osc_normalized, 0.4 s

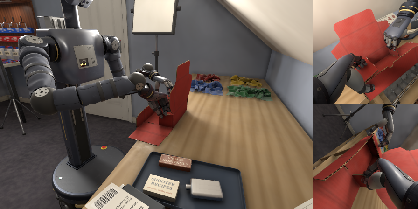R 581 5 817, 43 10 -90, -22 98 1, 0, tips 17 41 123, 21 53 126, 5 51 124, -10 36 116, -27 49 109. L 494 190 837, 39 -29 -87, -89 11 -44, 65, tips 16 -6 124, 21 -86 125, 4 -87 125, -13 -84 122, -28 -84 110. Base. Camera 935 -636 1177, -47 79 -39, 86 51 0

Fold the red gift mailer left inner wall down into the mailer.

[0.000, -0.002, 0.000, 0.000, 0.000, 0.000, 1.00, 0.000, 0.000, 0.000, 0.000, 0.000, 0.000, 0.000, 0.000, 0.000, 0.000, 0.000, 0.000, 0.000, 0.000, 0.000, -0.019, 0.102, -0.003, 0.242, 0.167, -0.499, -0.73, -0.004, 0.060, 0.000, 0.000, -0.048, 0.000, -0.002, -0.053, -0.001, 0.001, -0.071, -0.001, 0.000, -0.061, -0.017, 0.000, 0.000, 0.000]
